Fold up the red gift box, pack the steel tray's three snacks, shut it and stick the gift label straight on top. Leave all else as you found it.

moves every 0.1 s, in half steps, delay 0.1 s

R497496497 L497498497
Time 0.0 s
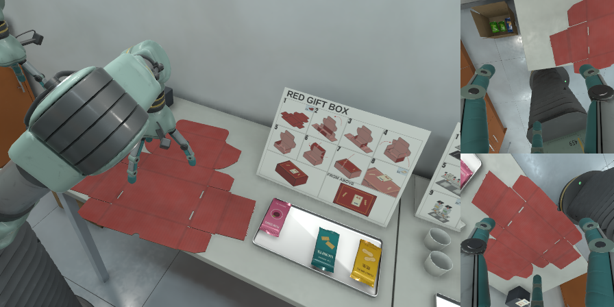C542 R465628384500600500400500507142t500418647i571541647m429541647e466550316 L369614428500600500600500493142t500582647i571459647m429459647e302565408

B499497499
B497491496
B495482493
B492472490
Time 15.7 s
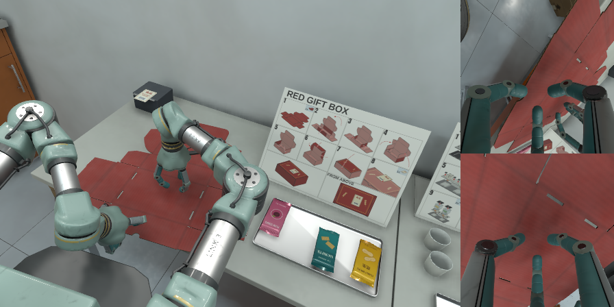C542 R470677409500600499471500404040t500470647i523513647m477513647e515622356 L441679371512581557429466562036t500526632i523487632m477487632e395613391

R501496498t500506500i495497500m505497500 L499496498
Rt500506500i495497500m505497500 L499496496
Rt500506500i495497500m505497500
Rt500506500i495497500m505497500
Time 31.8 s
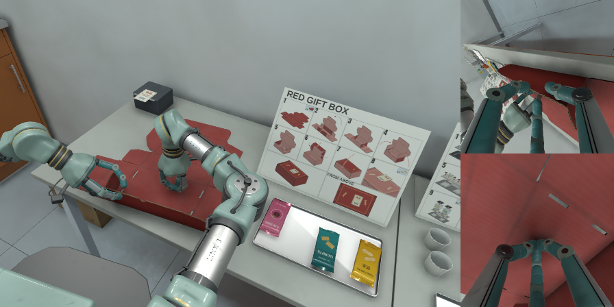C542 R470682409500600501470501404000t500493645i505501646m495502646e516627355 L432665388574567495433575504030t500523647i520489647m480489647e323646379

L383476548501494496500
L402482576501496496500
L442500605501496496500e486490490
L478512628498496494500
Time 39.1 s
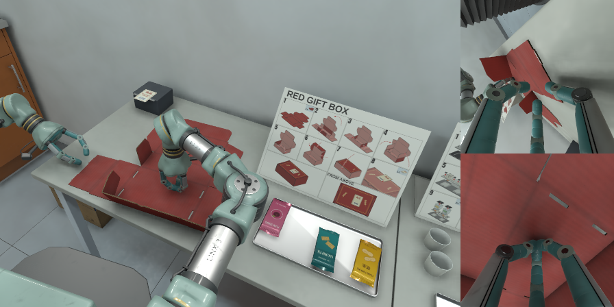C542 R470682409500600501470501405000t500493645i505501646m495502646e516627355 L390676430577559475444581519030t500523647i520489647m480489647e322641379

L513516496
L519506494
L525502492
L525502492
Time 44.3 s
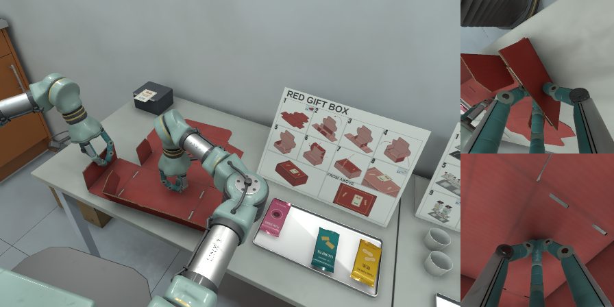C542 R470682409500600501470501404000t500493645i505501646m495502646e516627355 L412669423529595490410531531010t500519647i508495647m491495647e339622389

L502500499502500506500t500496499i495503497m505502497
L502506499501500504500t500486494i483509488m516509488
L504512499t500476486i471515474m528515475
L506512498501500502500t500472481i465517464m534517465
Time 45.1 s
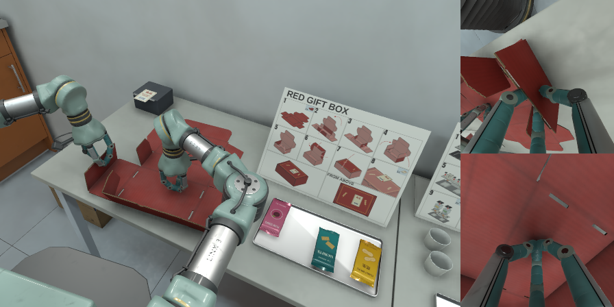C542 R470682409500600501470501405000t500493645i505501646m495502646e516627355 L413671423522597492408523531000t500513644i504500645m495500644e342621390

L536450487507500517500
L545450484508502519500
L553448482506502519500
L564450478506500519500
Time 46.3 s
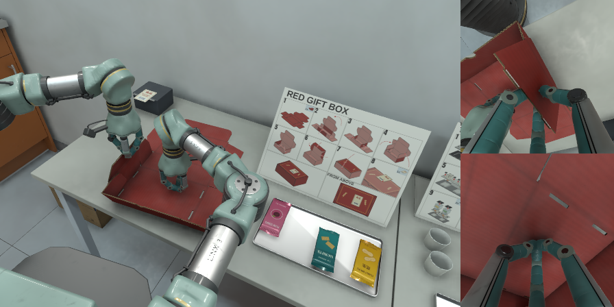C542 R470682409500600501470501404000t500493645i505501646m495502646e516627355 L437653415500600500405500532000t500513644i504500645m495500645e371602392

L436476522495500483500t500504503i510492502m491493502
L443462519495500483500t500504502i508494502
L460452514496500487500t500502501i505497501
L483460505
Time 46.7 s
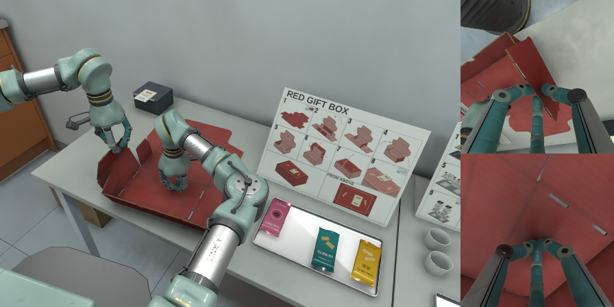C542 R470682409500600501470501405000t500493645i505501646m495502646e516627355 L427648418510599497406511532015t500517647i513493646m487493646e359603391

L494480502t500499499m499499500
hold
hold
hold
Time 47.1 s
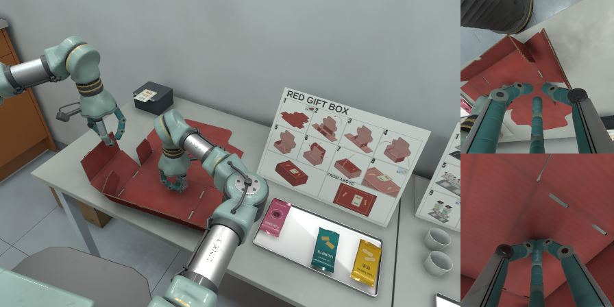C542 R470682409500600501470501404000t500493645i505501646m495502646e516627355 L425643419513599496406514532018t500517646i515491647m485492647e356601390

R501496498 L533500486501504504500t500497500i496502500m504502500
R506464494i464480464m536480464 L565506472502506506500t500496500
R525440478501504502500t500520486i473486476m526486476 L589524462502508508500t500496500i496503500m504502500
R547426456502512508500t500500496i495498493m504498493 L588542459504508507500t500496500i495503500m504503500
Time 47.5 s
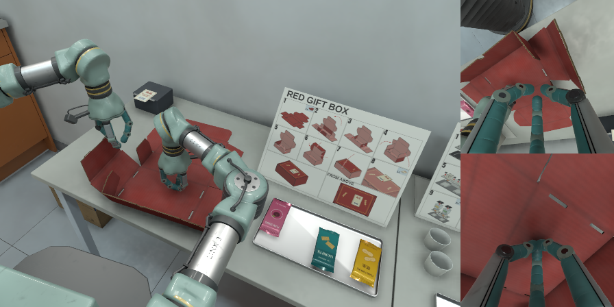C542 R471679409500600500470500404000t500493645i505502646m495502646e516626355 L432644417511599496407512534011t500514646i512493647m488493647e361600390

R560430444505528517500t500486501i513508500m487508500 L578564460505510509500t500496500m504503500
R562432443506546527500t500485501i514510501m486509501 L565580467505510509500t500496501i495503500m505503500
R560438444504558534500t500488503 L554592477502508508500t500496501i495503500m505503500
R555444441500560535500t500495501 L543598485502508508500t500495500m504502500
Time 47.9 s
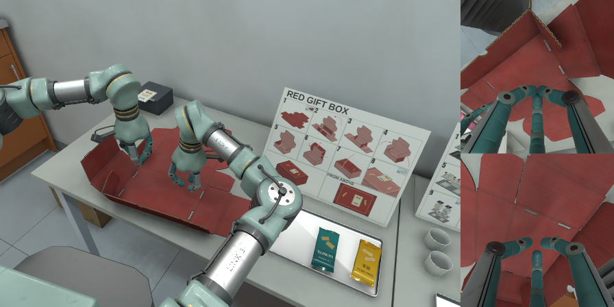C542 R481666400489599505451499413021t500480646i516509646m484509646e530622347 L446657411505600498408505540001t500509647i507496647m493496647e374605392

R547454429497560537500m497502501 L528604489502508508500t500495498i494503497m506503497
R537464417493560540500 L516602491504508507500t500494497i493504496m507504496
R531474409491558540500i501500500 L506584494503506503500i493504496m507504496
R526480406488556541500 L501560496i493504496
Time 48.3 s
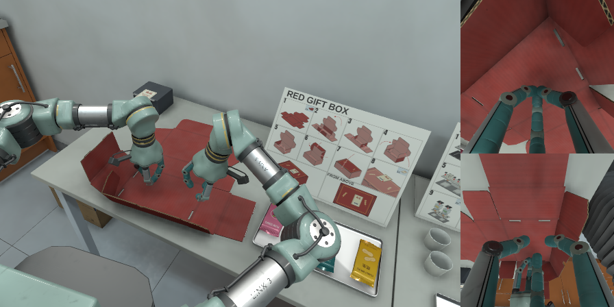C542 R489658387468594512424482438029t500477647i519512646m480511647e547629332 L451676409500600499410500545000t500507647i506496648m494496648e382615394

R523486405484556543500e550574405 L498546499
R518496409482554543500 L498540499500500500500
R501518420478552544500 L496532499
R483542436476548545500 Lt500484491i480511486m520511486
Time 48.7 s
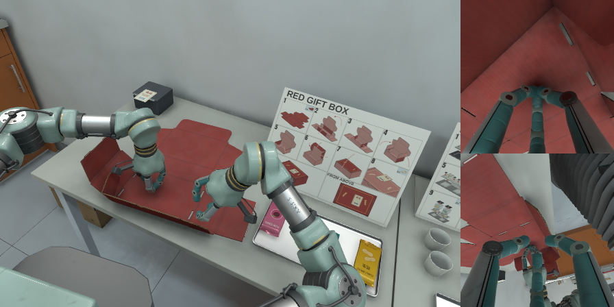C542 R493656370449584519416456470030t500477647i520512646m480511647e557641313 L451682409500600501411500545000t500508647i506497647m494497647e382620395

R468556456476544543500 Lt500473482i468518472m532518472
R465558469477538541500 Lt500468476i462521461m538521461
R469546480480530531500 Li463521462m537521462
R480532489484520524500
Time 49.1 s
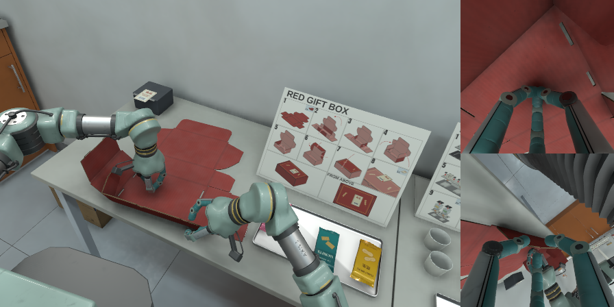C542 R488666362434571523427432500030t500477647i520512646m480511647e559658299 L451682409500600500411500545000t500506646i505498646m495497646e382620395

R498510507491510513500
R516494526
R525480549
R522472566
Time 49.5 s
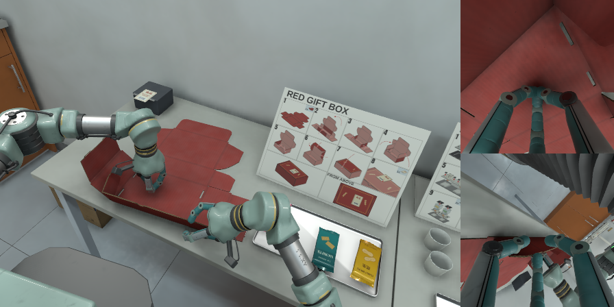C542 R488667363430567524433426509030t500477647i520512646m481512647e558663295 L451682409500600500411500545000t500506646i505498646m495497646e382621395

R506472574
R489472572
R470478566
R454480560
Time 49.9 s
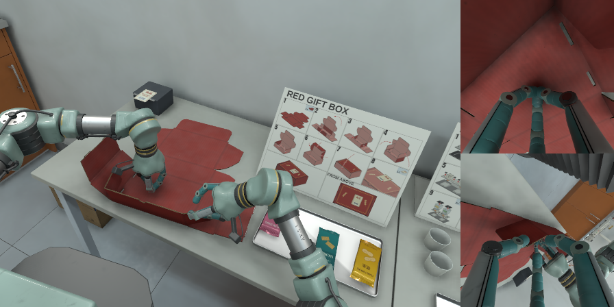C542 R489663376429567524433426509031t500476647i520512646m480511647e555659306 L451682409500600500411500545000t500506646i505498646m495497646e382620395

R438486544
R427492527
R423500507t500502499
R425506494
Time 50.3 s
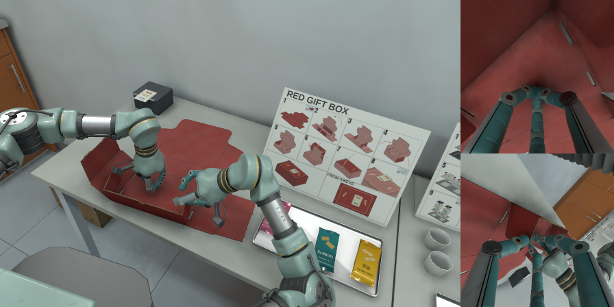C542 R478661383430567524433427509031t500476647i520512646m480511647e550659318 L451682409500600500411500545000t500506646i505498646m495497646e382620395

R436512484t500502499
R447516477
R458516473t500501500
R472514477
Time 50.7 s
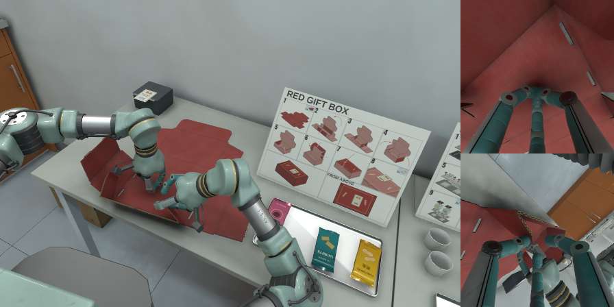C542 R466663380430567524433427508030t500478646i520512646m480511647e545662322 L451682409500600500411500545000t500506646i505498646m495497646e383620395

R509496501
R550478527
R583472527
R598480506t500499501
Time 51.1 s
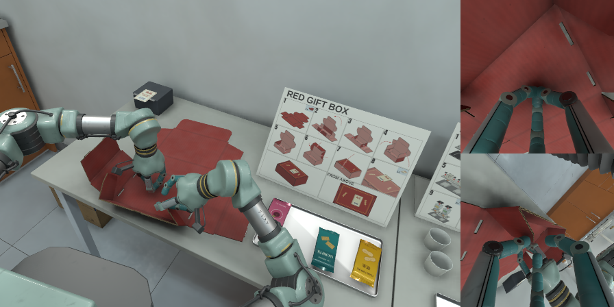C542 R470662381430567524433427509029t500478646i520512646m480511647e546662321 L451682409500600500411500545000t500506646i505498646m495497646e383620395

R597496475
R580508448500502500500
R538516428498510499500
R497516415494520500500e521526425
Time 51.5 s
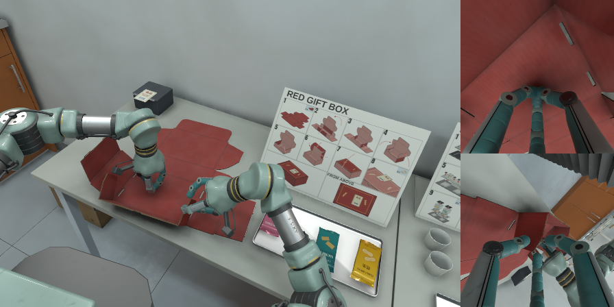C542 R487662376430567525433426509030t500477647i520512646m480511647e554659310 L451682409500600500411500545000t500506646i505498646m495498646e382620395

R465518414492526500500
R453518422492528502500
R438522462493526504500
R426524504491526505500
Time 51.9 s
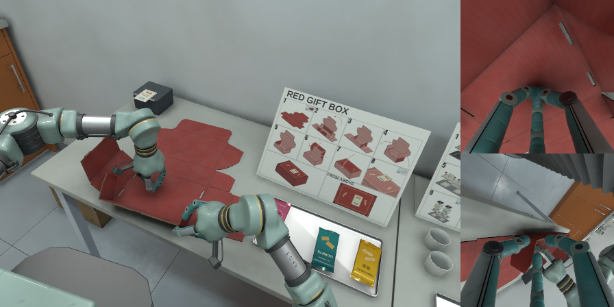C542 R481665361434568533436427523030t500477647i520512646m480511647e557663298 L451682409500600500411500545000t500506646i505498646m495497646e382621395

R417524542492526507500
R423516555494526506500
R454496556497518503500
R488478550
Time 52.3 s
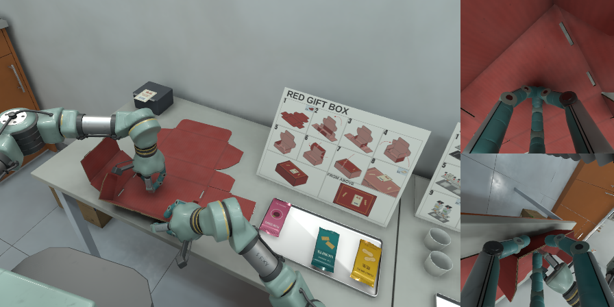C542 R467669368438567540444426536030t500477647i520512646m480511647e550670307 L451682409500600500411500545000t500506646i505498646m495497646e383621395

R510472545
R512476540
R512482538t500500499
R509488531
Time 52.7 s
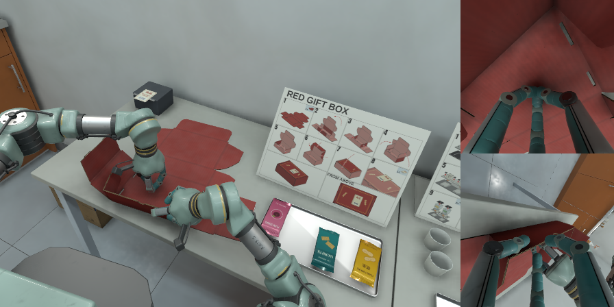C542 R468665376439567541444426538030t500477647i520512646m480511647e547668315 L451682409500600500411500545000t500506646i505498646m495497646e383621395

R499498504
R498504471
R535496450501502502500
R584482445501504504500
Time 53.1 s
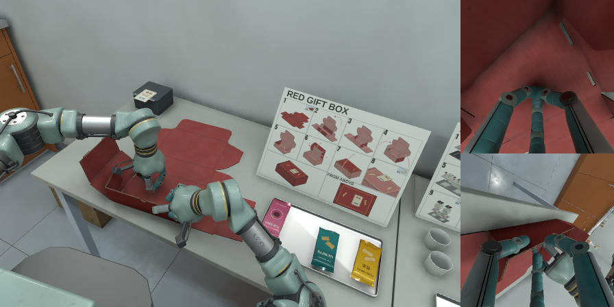C542 R469665375439567542444426537030t500477646i520512646m480511647e547667316 L451682409500600500411500545000t500506646i505498646m495497646e383621395

R618474462503504503500
R626480489503504503500
R614496538503504503500
R600510580504504505500
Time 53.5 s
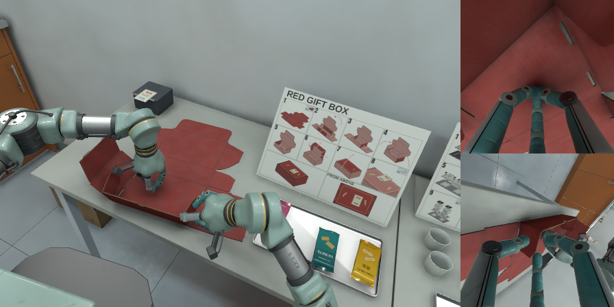C542 R490661370438565545447424538030t500477646i520512646m480511647e557664298 L451682409500600500411500545000t500506646i505498646m495498646e382621395

R587522607503504503500
R579526616503504503500
R566532620503506503500
R553538624503506503500
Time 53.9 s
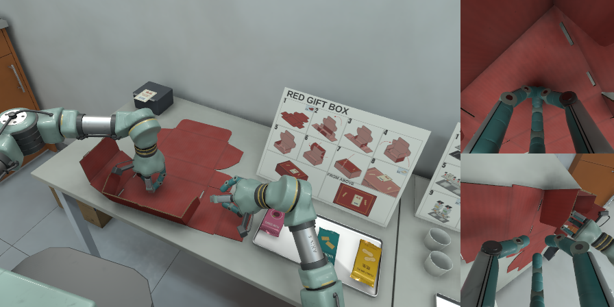C542 R507665389437562547451421537030t500477646i520512646m480511647e556663300 L451682409500600500411500545000t500506646i505498646m495497646e382621395

R541542619503506503500
R531538610
R522530585502504501500
R515520562
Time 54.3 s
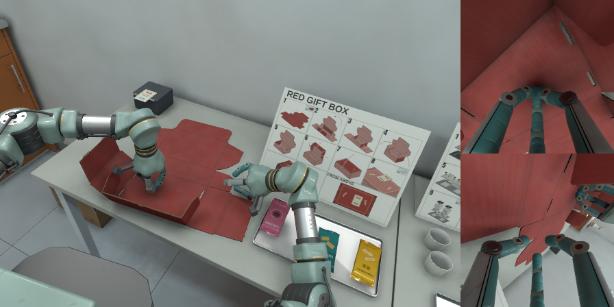C542 R514672410437559549454420537030t500477646i520512646m480511647e550663314 L451682409500600500411500545000t500506646i505498646m495497646e382621395

R507512536
hold
hold
hold
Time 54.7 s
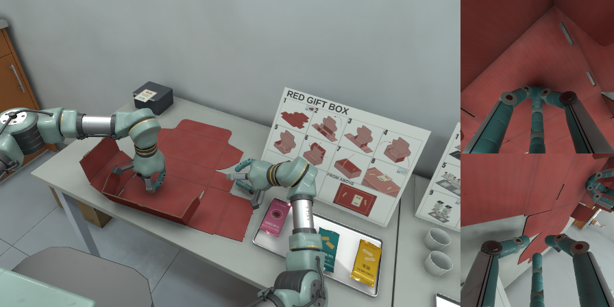C542 R516674416437559551454419537030t500477646i520512646m480511647e547662320 L451682409500600500411500545000t500506646i505498646m495497646e382620395

hold
hold
hold
R497500503
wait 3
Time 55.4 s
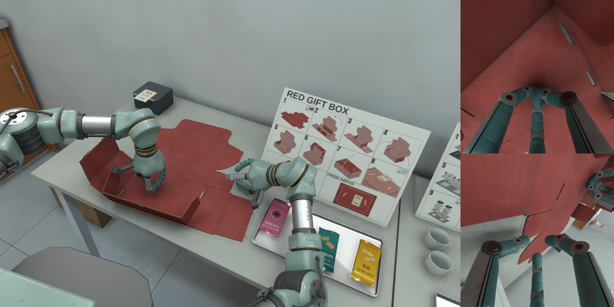C542 R516674416437559551454419537030t500477646i520512646m480511647e547662320 L451682409500600500411500545000t500506646i505498646m495497646e382621395

R499508502
R499518502
R497526503
R496524501500502500500
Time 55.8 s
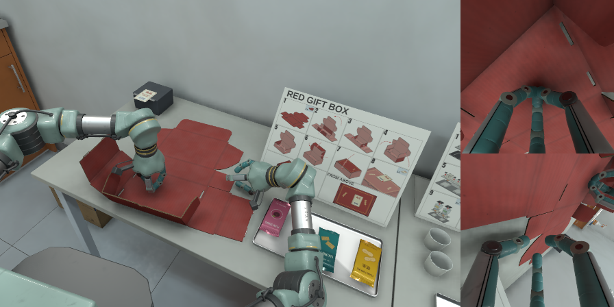C542 R516677417437559551454419537030t500477646i520512646m480511647e547662320 L451682409500600500411500545000t500506646i505498646m495497646e382621395

R489516504
R483506507
R478502509t500499501
R476500510
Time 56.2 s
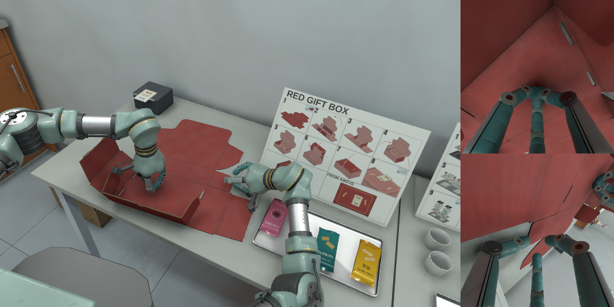C542 R514679417438559551454419537029t500478646i520512646m480511647e546664320 L451682409500600500411500545000t500506646i505498646m495497646e382621395

R481496506
R481490506501498502500t500499501
R484488503505498509500
R488486502512498517500
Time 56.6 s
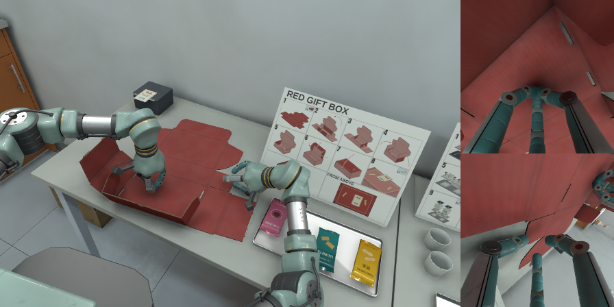C542 R513678418438559552454420537032t500474647i520512646m480511647e545664321 L451682409500600500411500545000t500506646i505498646m495498646e382620395

R489486499515498523500t500504499
R489482499517500522500t500507499
R485480500512500517500t500508498
R480476504t500509498
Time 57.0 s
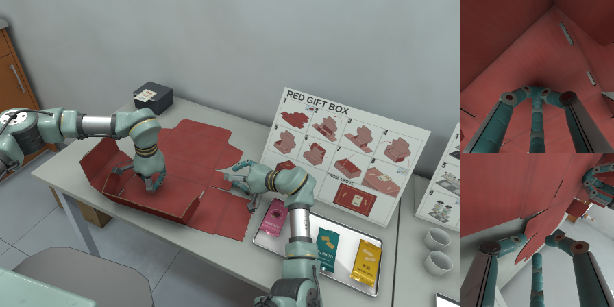C542 R514675417433549556462413531034t500472648i520512646m480511647e545667318 L451682409500600500411500545000t500506646i505498646m495498646e382620395

R475474506502498506500
R471472509t500505499
R467474510498498499500t500501500
R464472513494498495500t500497502
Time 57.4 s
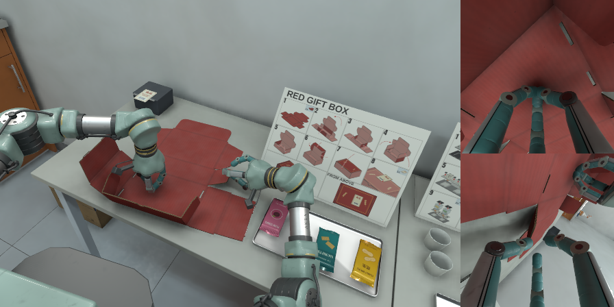C542 R512670418431545557465411529025t500484644i520512646m480511647e545667319 L451682409500600500411500545000t500506646i505498646m495498646e382621395

R457470515491500490500t500494503
R450470520487500485500t500491504
R440476523484500482500t500490504e478466551
R433482527483500480500t500488504e472460559
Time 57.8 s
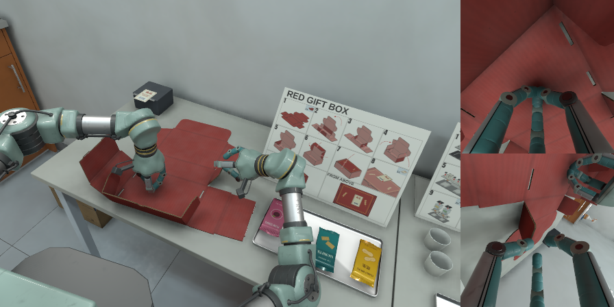C542 R505664420435554554458416534025t500485644i520512646m480511647e544662324 L451682409500600500411500545000t500506646i505498646m495498646e382621395

R425496529481500479500t500487505e464462561
R421508530481500479500t500486505
R421524530482500481500t500484505
R427536529484500482500t500483505
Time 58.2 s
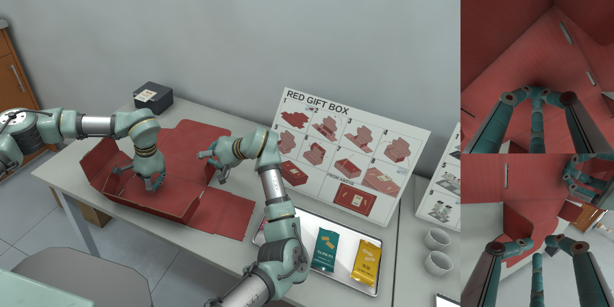C542 R492662425442567547448426542025t500484644i520512646m480511647e539654334 L451682409500600500411500545000t500506646i505498646m495497646e382621395

R438546523484500482500t500482506
R448542520489500485500t500495501
R462544514493500490500t500499500
R478538509t500503499
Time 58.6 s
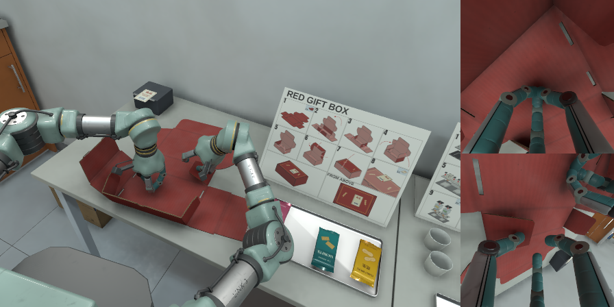C542 R481671429450576541441435548037t500467649i520512646m480511647e531652342 L451682409500600500411500545000t500506646i505498646m495497646e382620395

R502500499t500505499
R526458490t500505499
R555438481t500505499
R568444475499498498500t500504499
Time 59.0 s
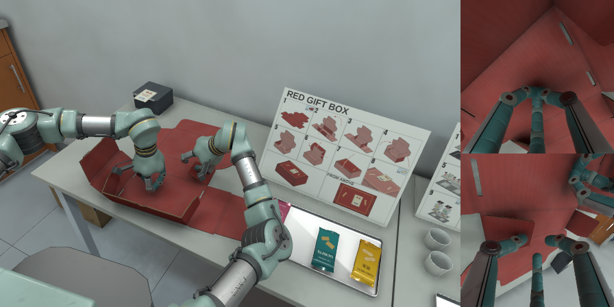C542 R481671429451577540440436549033t500472648i520512646m480511647e530651343 L451682409500600500411500545000t500506646i505498646m495497646e382620395

R557456468489488485500t500503499
R537464464478478469500
R524468468471468459500
R522474477468466457500
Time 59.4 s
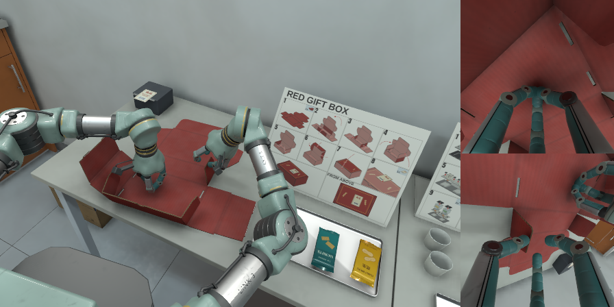C542 R492662422457586530429448547031t500476647i520512646m480511647e535640342 L451682409500600500411500545000t500506646i505498646m495498646e382620395

R520484498470468463500 Li463521463
R518496519472472469500
R515502529476476476500
R510502526482482481500
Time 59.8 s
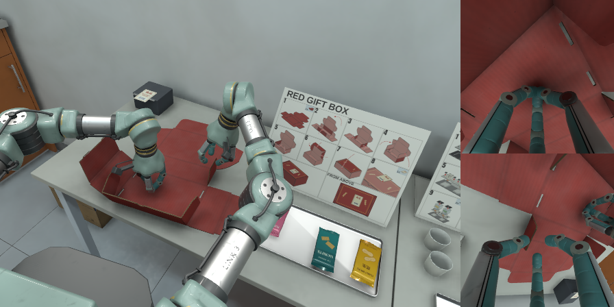C542 R497660422474596505411474539030t500477647i520512646m480511647e525621350 L451682409500600500411500545000t500506646i505498646m495498646e382620395

R507500515490490488500
hold
R502500499499498498500
hold
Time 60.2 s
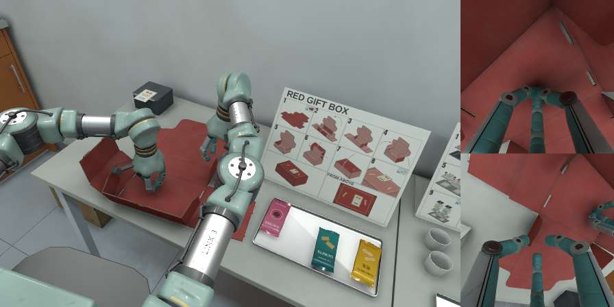C542 R498660424481598498408482534030t500477647i520512646m480511647e511615356 L451682409500600500411500545000t500506646i505498646m495498646e383620395

R498500501
hold
hold
R497524497
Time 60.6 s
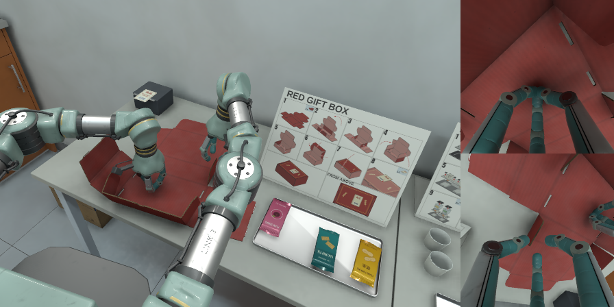C542 R498660425481598498407483534030t500477647i520512646m480511647e511615357 L451682409500600500411500545000t500506646i505498646m495497646e382620395

R496548495t500505500i497498500m504498500
R494558495i496498500m505497500
R495546497t500506500i496498500m505497500
R495526497t500506500i496498500m505497500
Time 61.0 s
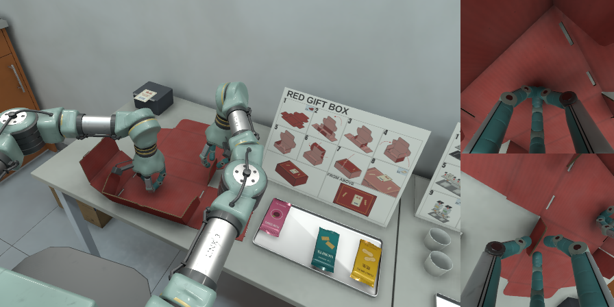C542 R497668424481598498407483534023t500481647i517510647m484510647e513619356 L451682409500600500411500545000t500506646i505498646m495498646e382620395

R499512498t500506500i496498500m505497500
Rt500506500i496497500m505497500
Rt500506500i496497500m505497500
R501500498t500506500i496497500m505497500
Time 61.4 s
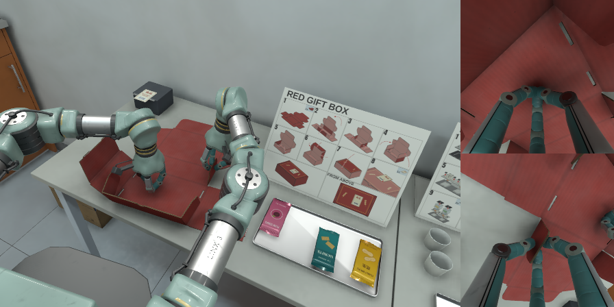C542 R497671424481598498407483534010t500488647i513507647m489506647e515622356 L451682409500600500411500545000t500506646i505498646m495498646e382620395

Rt500500499i495498500m506496499
Rt500502499i499500500
R499500498t500515492i486491490m516490488
R498496492504498499500t500526484i473484477m528483475
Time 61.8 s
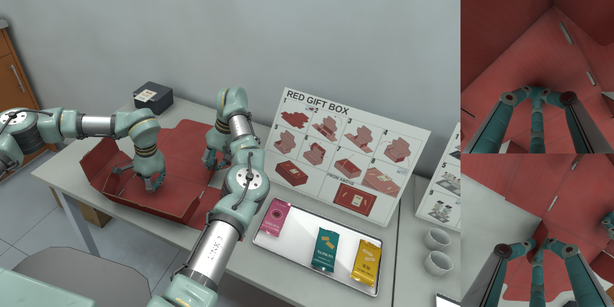C542 R498671424481598498407483534004t500489647i509506647m493505648e515622356 L451682409500600500411500545000t500506646i505498646m495498646e382620395

R493492485510498497500t500532476i467480467m534478463
R489486476515500495500t500531477i468480469m532478466
R484484469519500494500
R480484462523500493500i469481469
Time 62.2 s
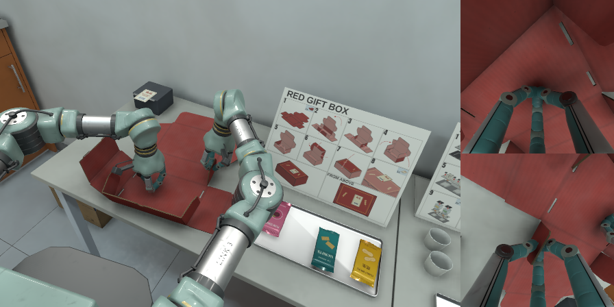C542 R497670421484599504407483532000t500492646i506505644m496505645e521623352 L451682409500600500411500545000t500506646i505498646m495498646e382620395

R478486456525500492500
R475490451527500492500
R473496447527500492500
R473504447527500492500e543536462
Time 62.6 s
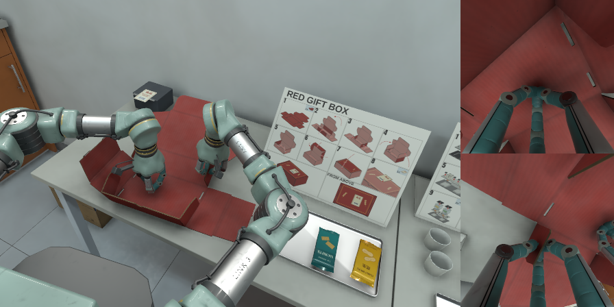C542 R494668415490597522406484529000t500492646i506505644m496505645e534627344 L451682408500600500411500545000t500506646i505498646m495497646e382620395

R475510447527498492500m532479466e537540464 Lm536521463
R478518450525498492500
R480524454523498493500
R482530462521500494500
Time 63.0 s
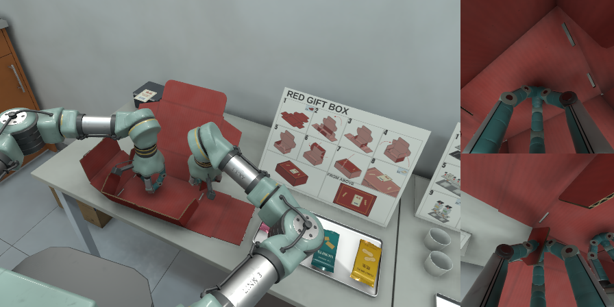C542 R491669406496591540405484526000t500493646i506506644m496505645e541633337 L451682408500600500411500545000t500506646i505498646m495497646e382621395

R483532465519500494500
R487534472515498495500
R489534478511498496500
R492530488506498498500t500529479
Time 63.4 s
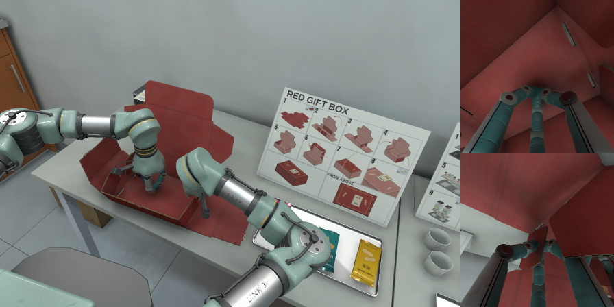C542 R489673401500585553404485524000t500493645i506506644m496506645e545639332 L451682408500600500411500545000t500506646i505498646m495497646e382621395

R494528494 L497524503
R496528499 L497494503
R499528502496500499500 L494458502t500470478i463520464m536521464
R499526502 L483410499499500498500t500481486i474515477m525515477
